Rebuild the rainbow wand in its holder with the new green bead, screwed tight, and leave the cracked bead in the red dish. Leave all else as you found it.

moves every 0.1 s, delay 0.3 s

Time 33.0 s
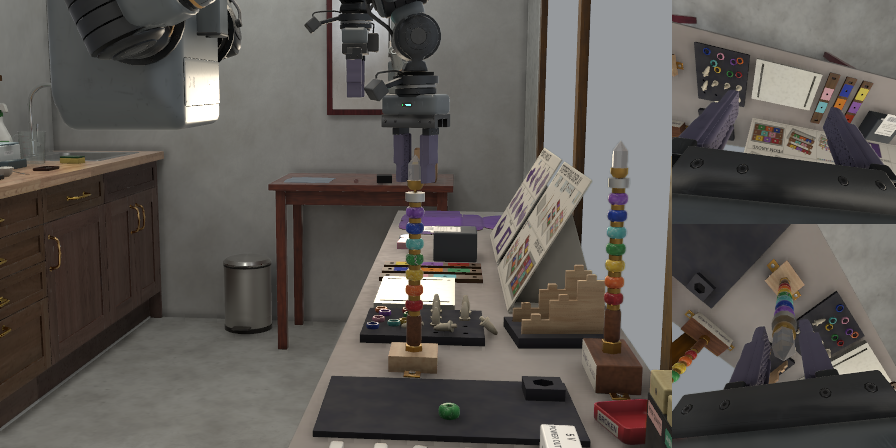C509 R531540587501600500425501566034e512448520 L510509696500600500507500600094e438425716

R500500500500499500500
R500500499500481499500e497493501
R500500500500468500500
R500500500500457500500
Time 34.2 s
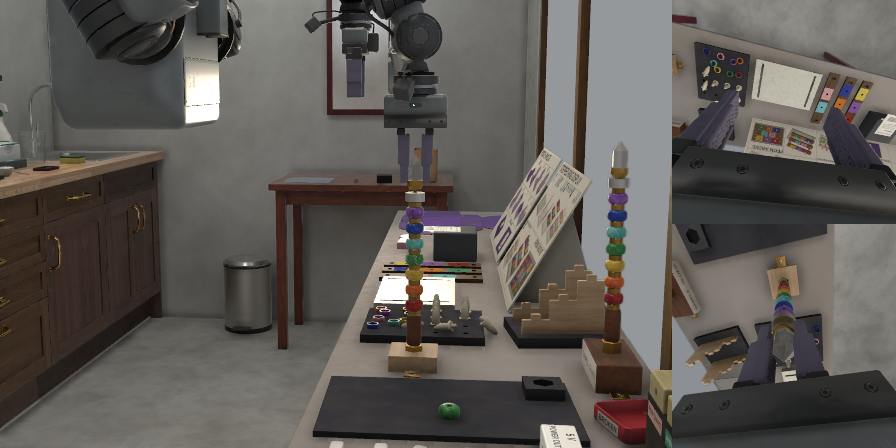C509 R531540587500600500400500500023e508439523 L510509696500600500507500600094e438425716

R500500500500446499500e491486509
R500500500500446499500
R501500500500445500500
R501500500500446500500e490487511
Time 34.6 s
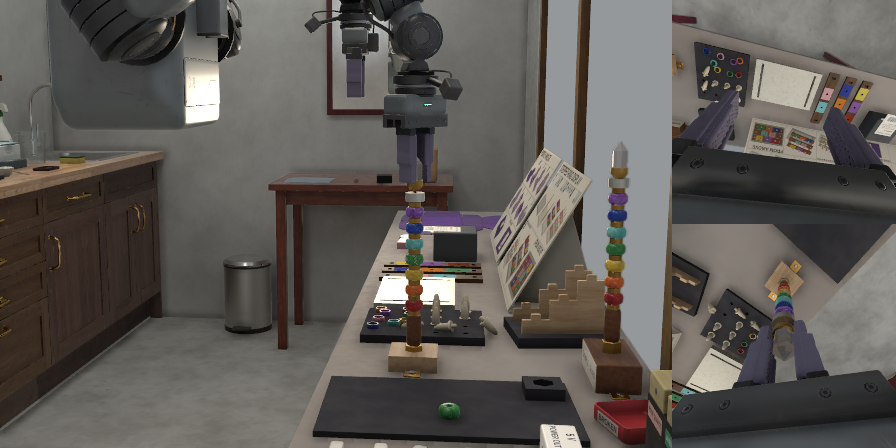C509 R531540587500600500433500425023e505434526 L510509696500600500507500600094e438425716

R500500500500446499500
R500500500500446499500
R500501500500446500500
R500501500500446500500e494494507
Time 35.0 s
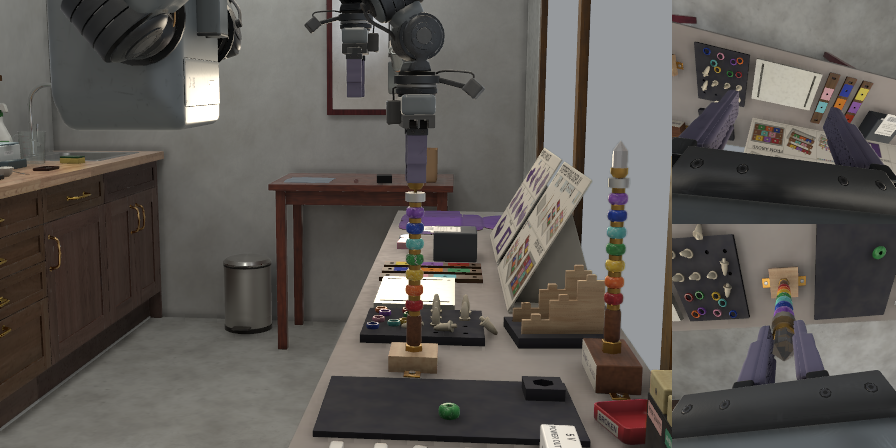C509 R532540587500600500511500401023e500428531 L510509696500600500507500600094e438425716

R500501500500446499500e499498501
R500501500500446499500e500499501
R500501500500446500500e501501500
R500501500500445500500e499500500
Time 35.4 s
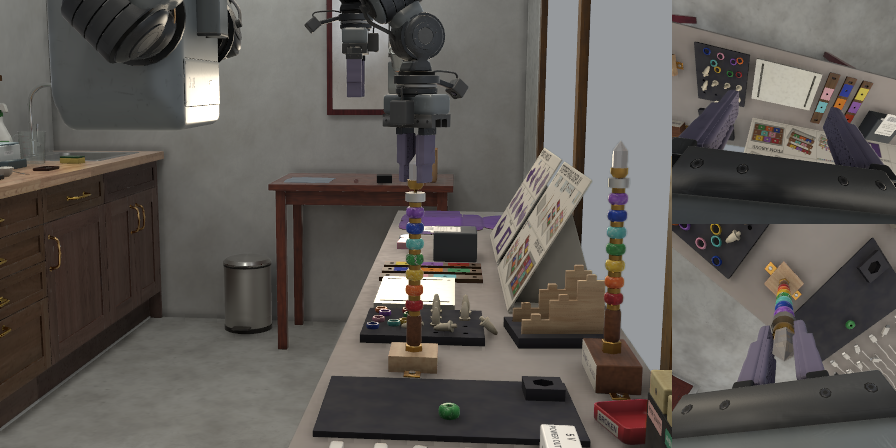C509 R531540587500600500581500441023e497424535 L510509696500600500507500600094e438425716

R500501500500445499500e500500500
R500501500500446499500e501501500
R501501500500446500500e499500502
R501501500500446500500
